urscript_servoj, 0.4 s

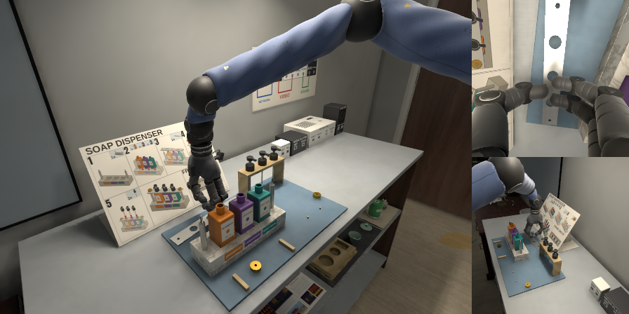R joints 114 -13 -120 77 -60 31 -14, 758 291 884, 0 0 -100, -97 -26 0, 2, tips 0 -14 159, 15 10 160, -15 10 160. Torso joints 583. Base. Camera 165 552 1341, 77 -48 -42, -54 -84 -3
servoj([1.9979, -0.2185, -2.1000, 1.3416, -1.0419, 0.5390, -0.2366])
rq_move(252)
set_thumb([0.000, -0.014, 0.159])
set_index([0.015, 0.010, 0.160])
set_middle([-0.015, 0.010, 0.160])
set_torso([0.583])
set_base([0.000, 0.000, 0.0000])

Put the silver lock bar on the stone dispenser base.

servoj([1.9945, -0.2161, -2.1005, 1.3460, -1.0404, 0.5335, -0.2350])
rq_move(192)
set_thumb([0.000, -0.034, 0.160])
set_index([0.015, 0.031, 0.160])
set_middle([-0.015, 0.031, 0.160])
set_base([0.000, 0.000, 0.0001])
